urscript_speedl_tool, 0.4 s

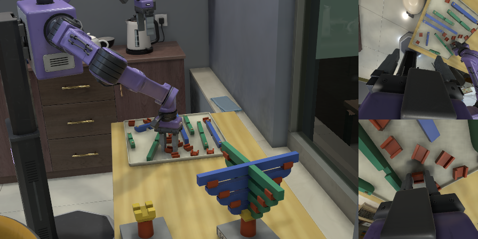R -67 752 1518, 0 100 0, 94 0 -34, 35. L -152 370 1834, 0 100 0, 41 0 -91, 94. Base. Camera 772, -2 39 92, 100 4 0

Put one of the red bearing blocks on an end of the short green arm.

speedl(in_tool([0.000, -0.003, -0.018, 0.00, 0.00, 0.01]), a=5) # right
rq_move(255) # right
speedl(in_tool([0.000, 0.000, 0.000, 0.00, 0.00, 0.00]), a=5) # left
rq_move(0) # left
set_base([0.000, 0.000, 0.000])
